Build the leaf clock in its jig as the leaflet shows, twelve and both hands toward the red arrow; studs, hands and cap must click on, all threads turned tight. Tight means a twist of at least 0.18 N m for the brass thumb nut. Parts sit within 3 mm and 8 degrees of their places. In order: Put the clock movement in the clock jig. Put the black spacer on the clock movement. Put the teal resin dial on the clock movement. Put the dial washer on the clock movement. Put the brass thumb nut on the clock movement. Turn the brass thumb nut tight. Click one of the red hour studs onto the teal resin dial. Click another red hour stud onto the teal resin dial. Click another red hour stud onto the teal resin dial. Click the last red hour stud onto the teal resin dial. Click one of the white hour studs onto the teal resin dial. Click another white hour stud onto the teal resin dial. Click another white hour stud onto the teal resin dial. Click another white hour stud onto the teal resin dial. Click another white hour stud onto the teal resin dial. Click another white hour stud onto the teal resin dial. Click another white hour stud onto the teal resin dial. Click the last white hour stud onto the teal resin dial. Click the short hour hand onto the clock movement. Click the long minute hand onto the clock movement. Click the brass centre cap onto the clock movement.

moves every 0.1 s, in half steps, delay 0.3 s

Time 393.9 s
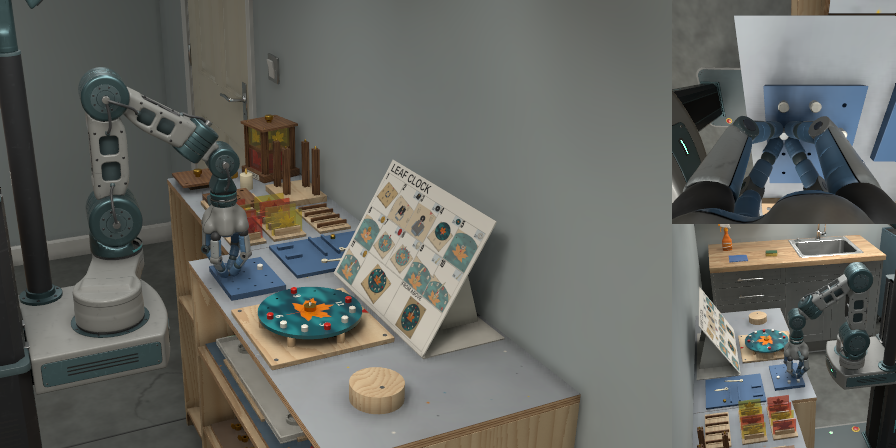C522 R436714708500600500594500465011t500485658i514500658m500515658r485500658e380607689

R509448482
R516450468
R528462448
R536476430
R543490413
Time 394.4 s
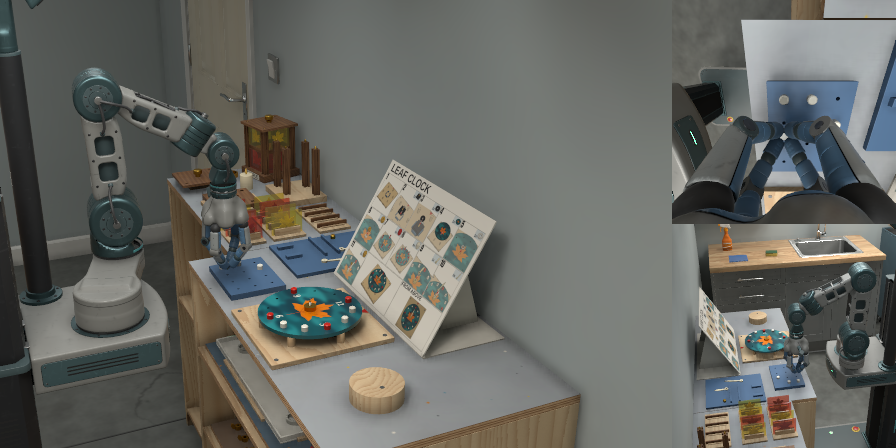C522 R437707706500600500594500465009t500486657i514500657m500514658r486500657e376607687

R547496407
R549500403
R549500401
R549500401
R549500403
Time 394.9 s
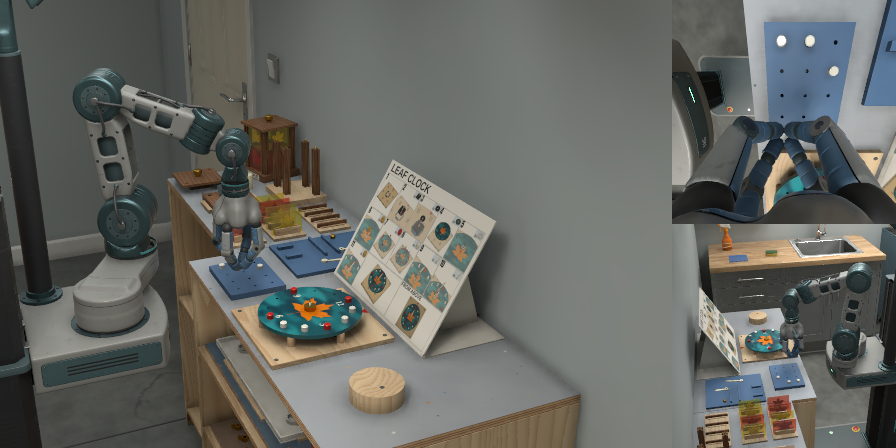C522 R447701687500600501594500465009t500486657i514500657m500514658r486500657e380608688

R546502410
R540506421
R527512444
R516516469
R506512489
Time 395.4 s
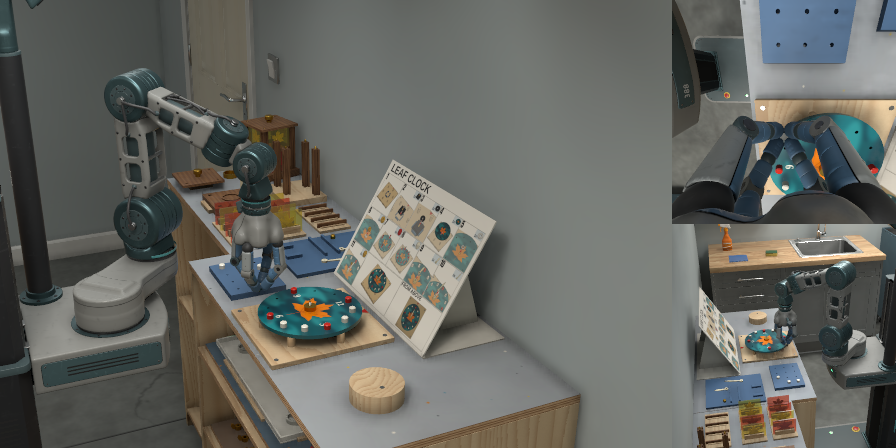C522 R459701663500600501594501465009t500486657i514500657m500514658r486500657e399607686

R501504498
hold
hold
R500510500
R500518500
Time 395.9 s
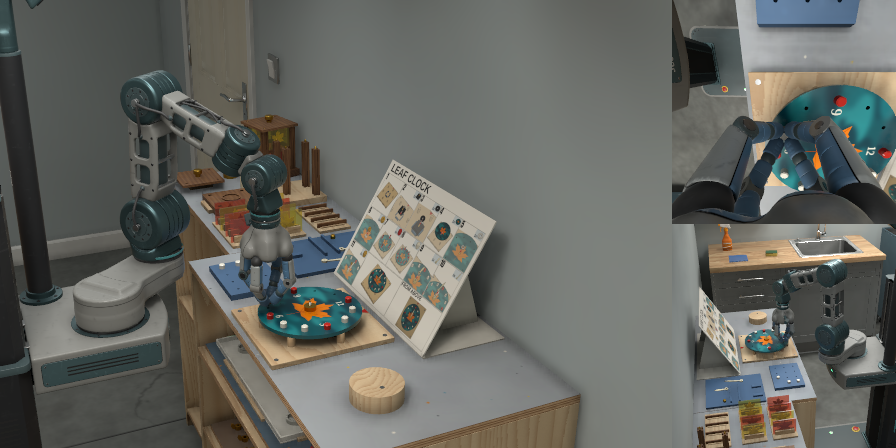C522 R464704653500600500594500465009t500486657i514500657m500514658r486500657e406607682

R500514500
R499504502
hold
hold
Rt500503499i495500497m500494497r505500498
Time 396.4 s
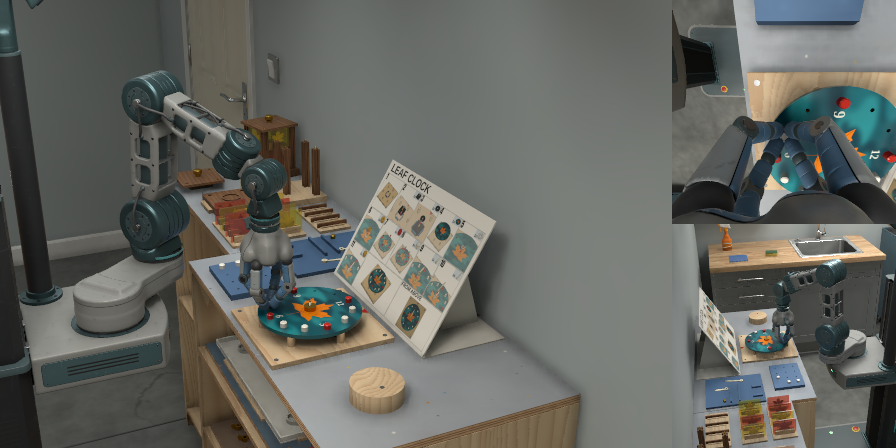C522 R464706653500600500594500465009t500486657i514500657m500514658r486500657e407607682

Rt500501499i498500499m500498499r502500499
Rt500499500i501500500m500501500r499500500
Rt500497500i503500500m500503500r497500500
Ri503500500
hold
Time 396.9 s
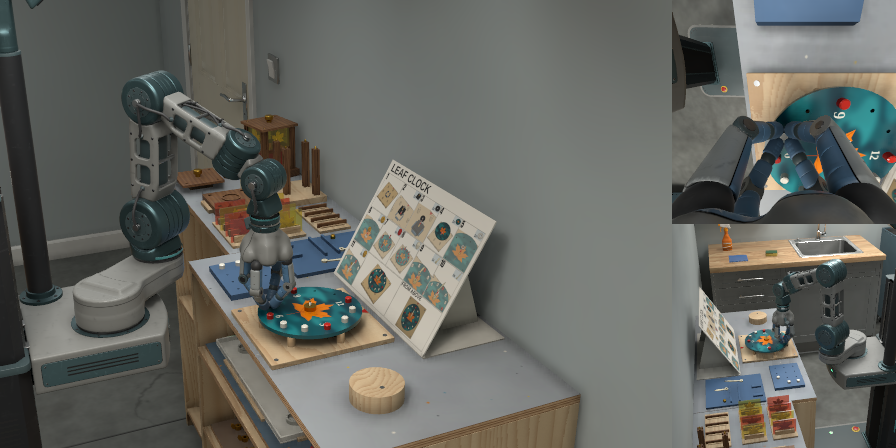C522 R464706653500600500594500465010t500486657i515500657m500514658r486500658e407607682

Rt500499500m500502500
R500496500r499500500
R501494498t500499500m500501500
R501494498
hold
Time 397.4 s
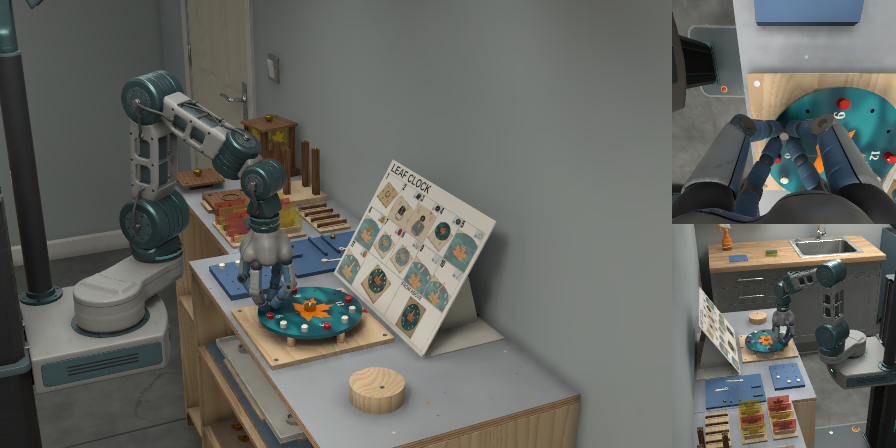C522 R464706653500600500594500465016t500483657i518500657m500517658r483500658e407607682

hold
Rt500505500i495500500m500495500r505500500
hold
Rt500505500m500494500r505500500
Rt500505500i495500500m500494500r505500500
Rt500505500i495500500m500494500r505500500
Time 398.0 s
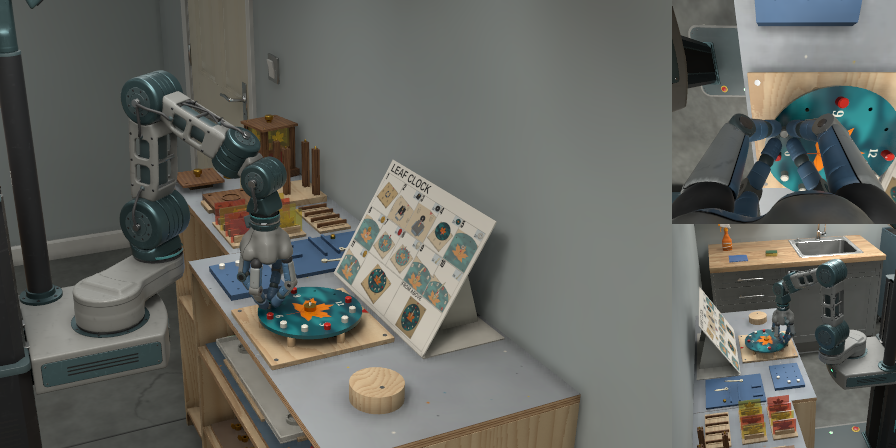C522 R464705653500600500594500465016t500483657i517500657m500518658r483500658e406607682

Rt500505500i495500500m500494500r506500500
Rt500502499i498500499m500497499r505500499
Rt500504497i494500496m500493495r507500496
Rt500506496i491500495m500489494r509500494
R500508500i491500495m500490494r509500494
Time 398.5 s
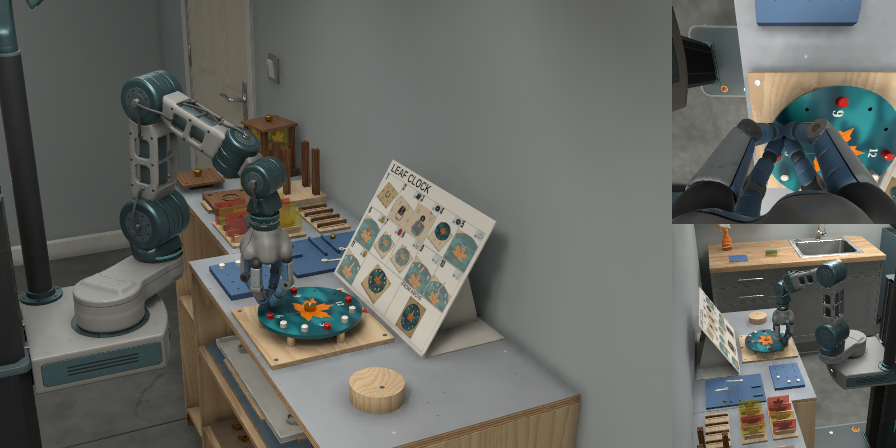C522 R464705653500600500594500465004t500489659i512500659m500512659r488500659e406607682

R500512500t500507497i491500496m500490495r510500495
R499516502m500490495
R499520502
R500520500
R500518500t500505498i493500497m500492496r507500496
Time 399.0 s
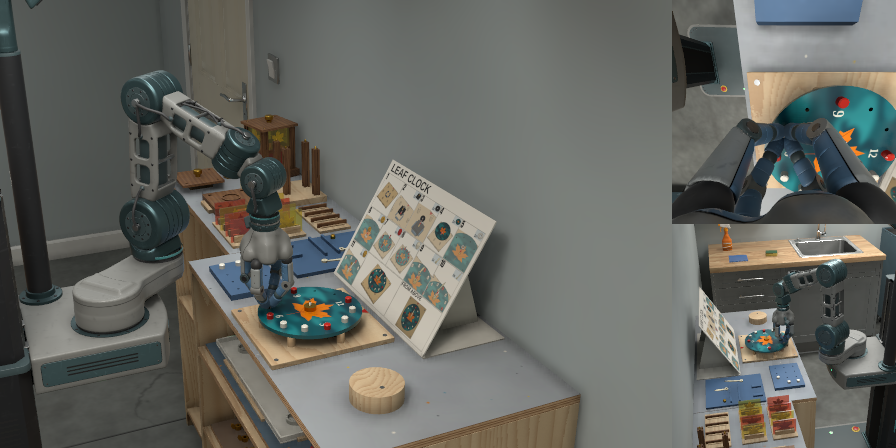C522 R464706653500600500594500465002t500490657i511500657m500511658r489500658e407607682

R500510500t500501499i498500499m500497499r502500499
R499502502t500499500i501500500m500501500r499500500
R499504502t500497500i503500500m500503500r497500500
R500510500t500495500i505500500m500505500r495500500
Rt500493500i506500500m500507499r493500499
Rt500494500m500507499
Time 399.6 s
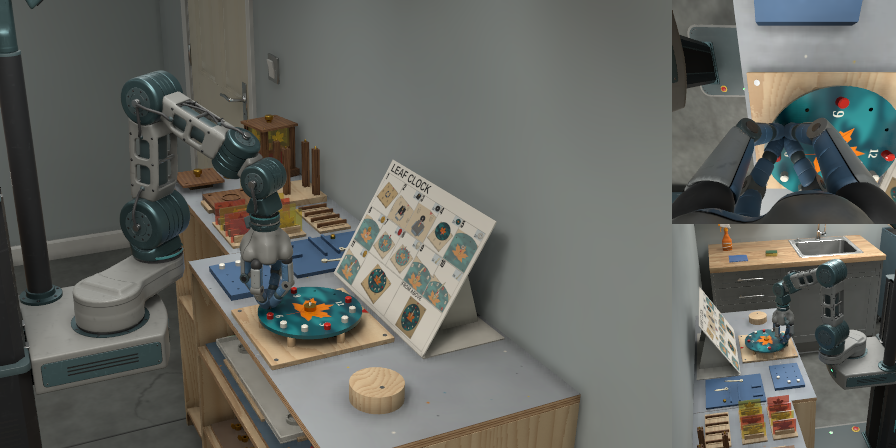C522 R464706653500600500594500465005t500488658i512500658m500512658r488500658e406607682

Rt500496500i504500500
Rt500499500i501500500m500501500r499500500
R500500500t500505500i495500500m500496500r504500500
Rt500505500i495500500
Rt500505500i495500500m500495500r505500500
Rt500505500i499500500m500495500r505500500
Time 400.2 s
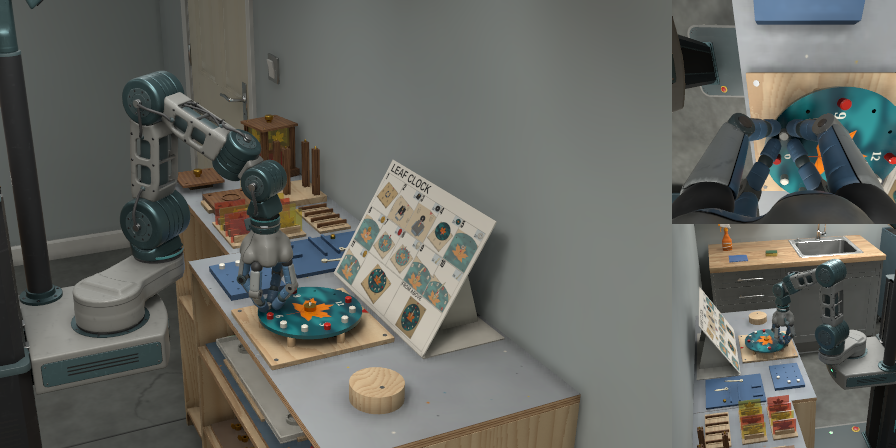C522 R464707653500600500594500465020t500481657i518500658m500519657r481500657e407608682

Rt500500499m500495500r502500500
Rt500503498i494500497m500496498r504500498
Rt500506496i489500494m500492495r508500495
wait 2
R500498500i491500496
R500494500
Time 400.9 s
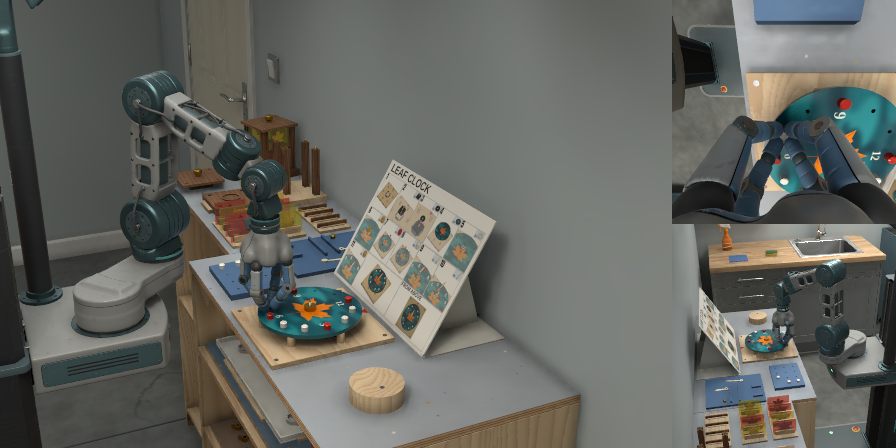C522 R464707653500600500594500465009t500486657i514500657m500514657r486500657e407607682

R500492500m500492496r508500496
R500490500t500506497i489500495m500491495r509500495
R500488500t500507497i488500494m500490495r511500495
R500486500m500489494r511500494
R500490500t500504498i493500496m500495497r506500497
Rt500503498i493500496m500495497r505500497
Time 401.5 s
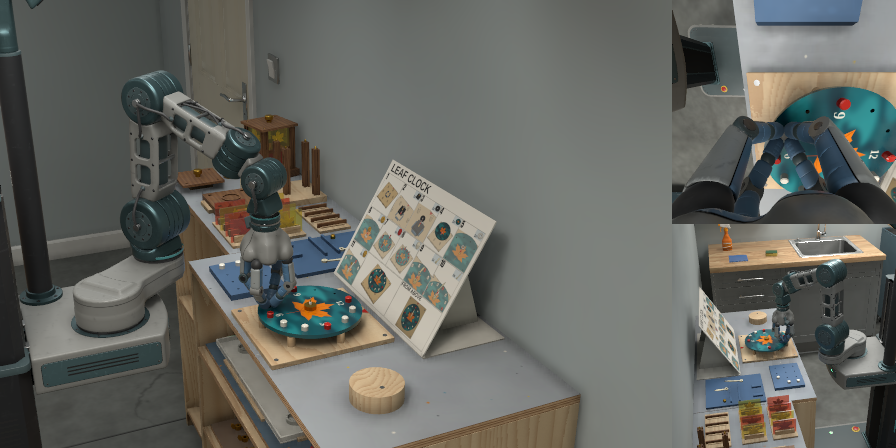C522 R464706653500600500594500465008t500487657i513500658m500514657r486500657e407607682

R500500500t500502502i498500501m500499502r501500502
Rm500499502
Ri497500501r502500501
R499500502t500495499i506500499m500506500r494500499
R498494510t500490500i508500499m500508500r492500499
R495488524t500492499
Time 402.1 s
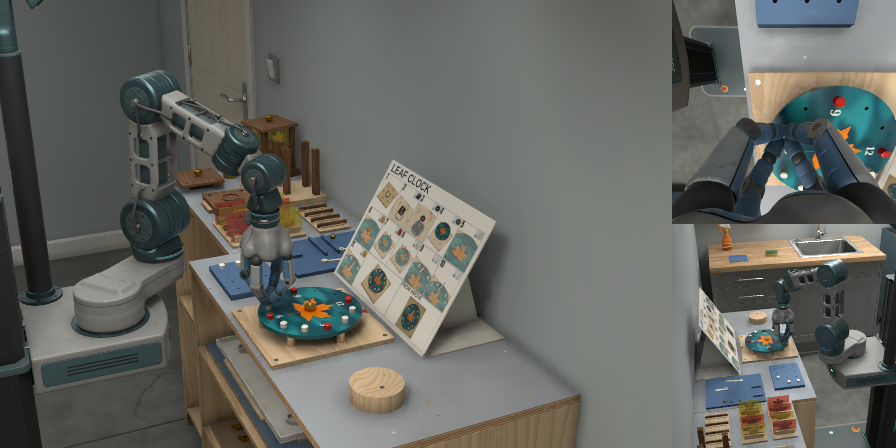C522 R464704653500600500594500465005t500489658i512500658m500512657r488500658e406607682

R493490548
R491494571
R486498589
R485500597
R485502599
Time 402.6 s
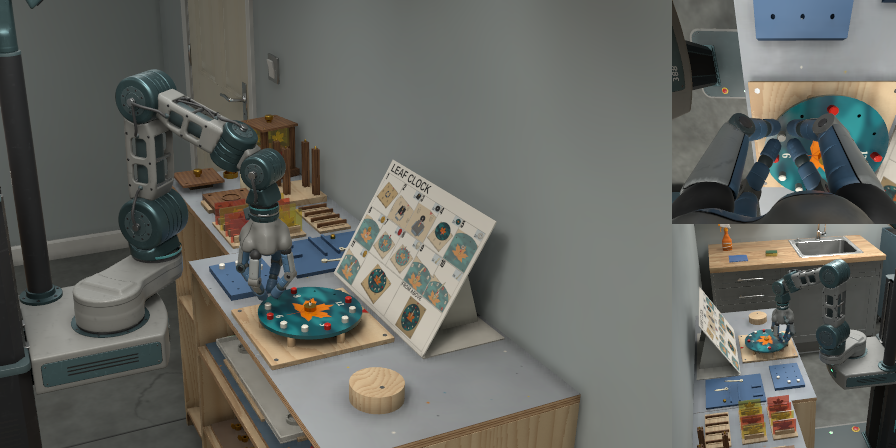C522 R463702659500600500594500465020t500480658i519500658m500519658r480500657e402607684

R485502599
R484502601
R486502601
R487502600
R485506597
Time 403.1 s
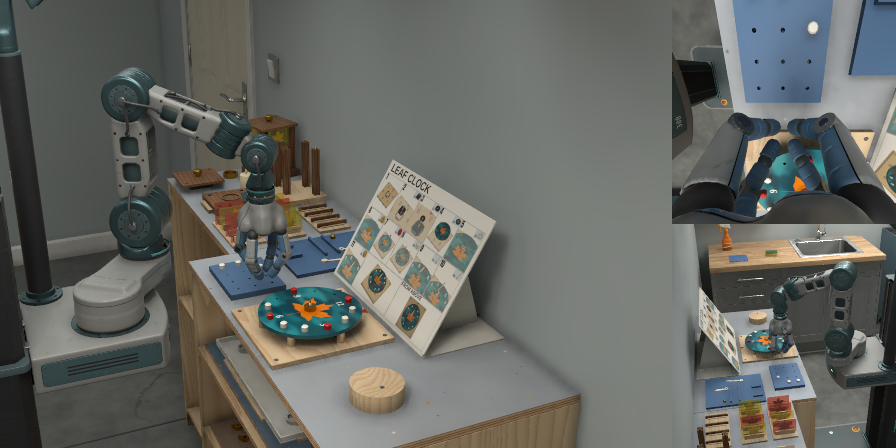C522 R459702684500600499594500465021t500480658i520500658m500520658r480500657e393607687

R488512585
R490522569
R495530543
R497532520
R500520506
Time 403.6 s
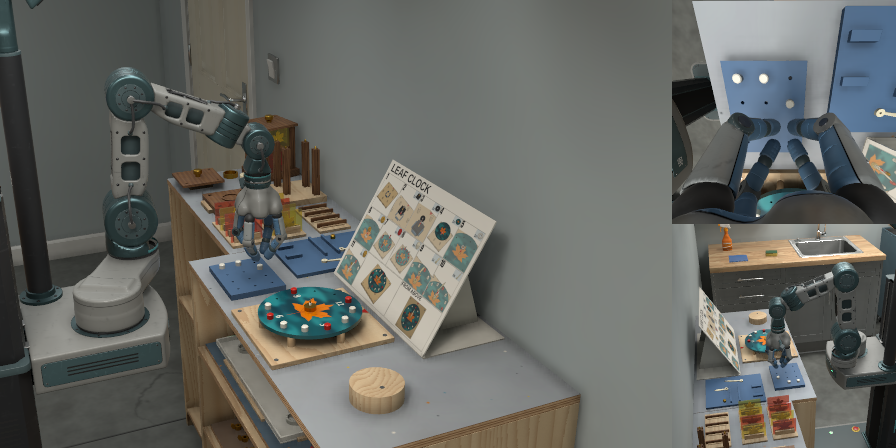C522 R455704710500600499594500465021t500480658i520500658m500520658r480500657e393608690

R500506500
hold
hold
hold
hold
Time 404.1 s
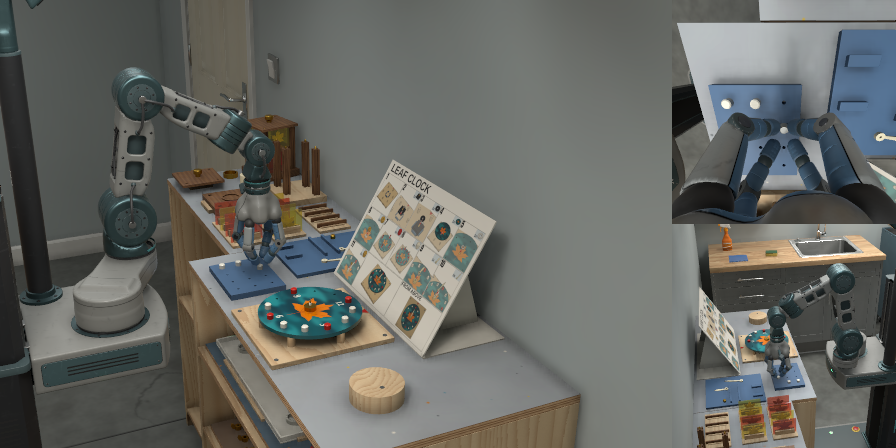C522 R454710716500600500594500465021t500480658i520500658m500520658r480500657e397608693

R500510500
R502520501
R502522501
R500518500
R498510499
hold
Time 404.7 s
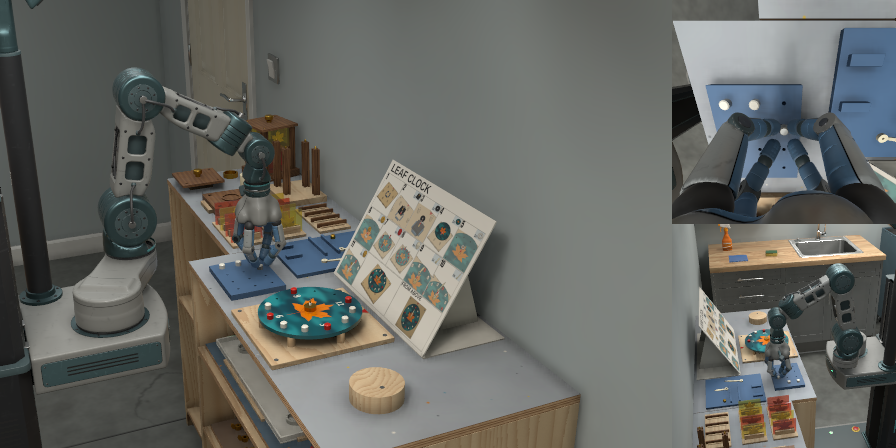C522 R454712716500600500594500465021t500480658i520500658m500520658r480500657e398608693

hold
Rt500505500i495500500m500494500r505500500
hold
R500502500t500505500i495500500
Rt500505500i494500500m500494500r505500500
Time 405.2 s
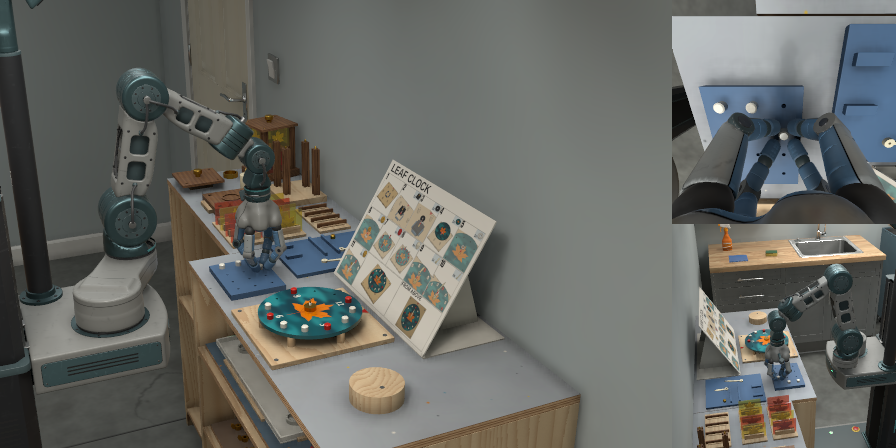C522 R454714716500600500594500465021t500480658i520500658m500520658r480500657e399609693

Rt500501500i494500500m500499500r505500500
Ri499500499r503500500
Rt500504497i495500496m500494496r504500497
Rt500507497i492500495m500490495r508500495
R500500500
R501482498
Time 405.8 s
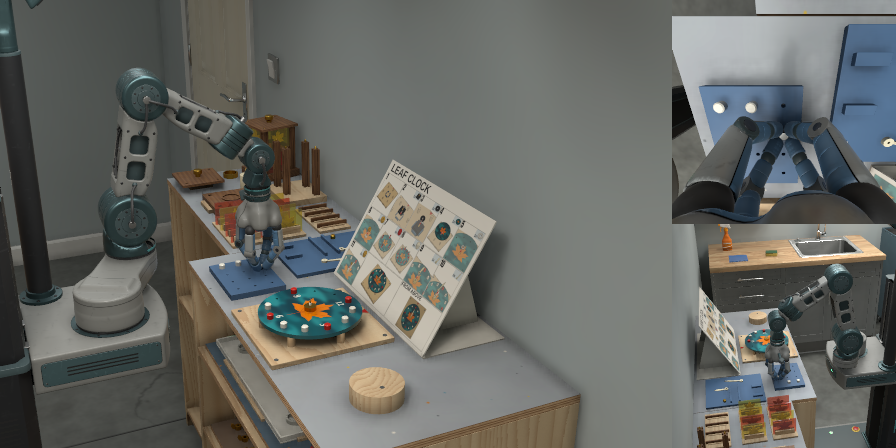C522 R454714716500600500594500465011t500485658i514500659m500515659r485500658e399609693

R501464496
R504452484
R507452470
R514460452
R517472436
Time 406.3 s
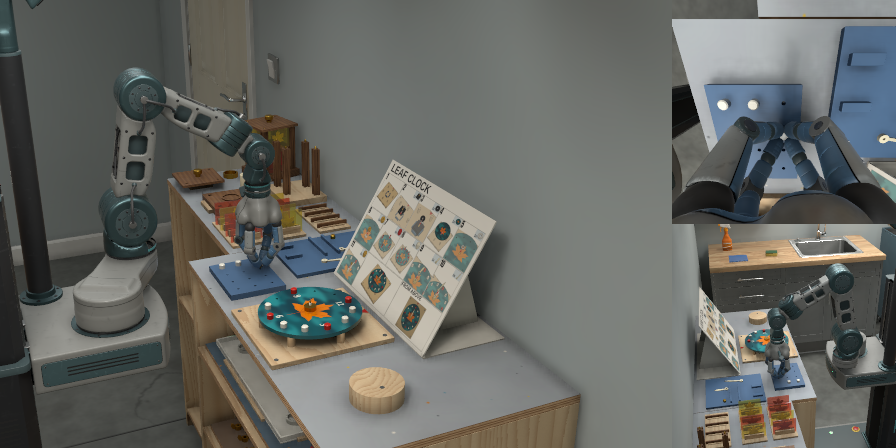C522 R455710716500600500594500465009t500486658i514500657m500514658r486500657e397608692

R521486420
R523496410
R523500404
R523500402
R525500403
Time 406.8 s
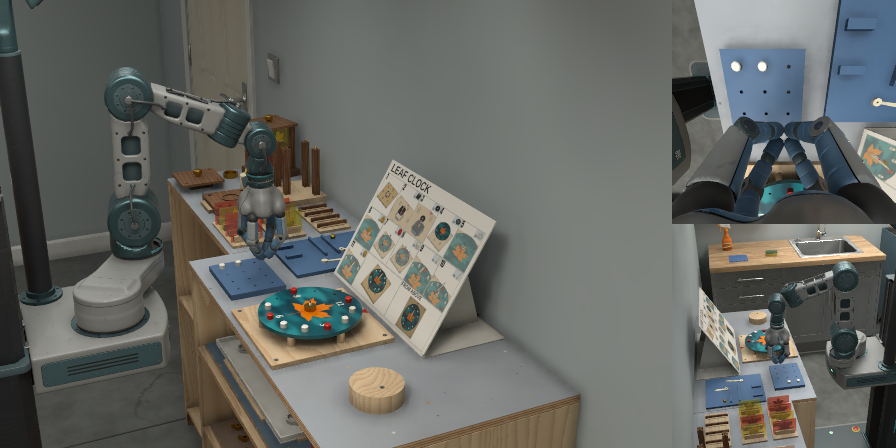C522 R458701702500600500594500465009t500486658i514500657m500514658r486500657e393607688

R525500405
R522502412
R520506424
R513512447
R507516470
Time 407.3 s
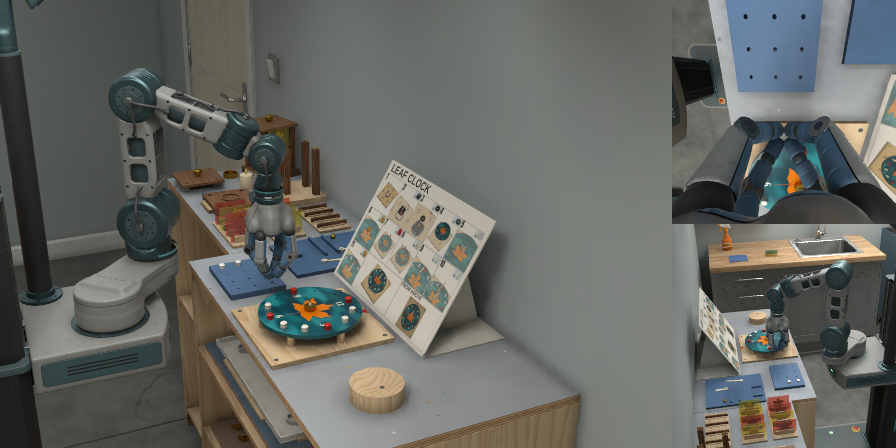C522 R465701676500600501594500465009t500486658i514500657m500514658r486500657e399607685

R502512490
R501504498
hold
hold
R500508500
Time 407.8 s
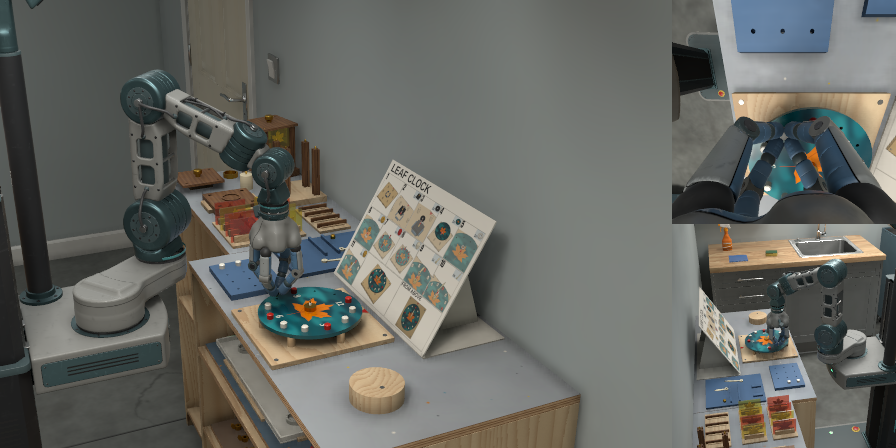C522 R468704664500600500594500465009t500486658i514500657m500514658r486500657e406607683

R500516500
R500514500
hold
R500500500
hold
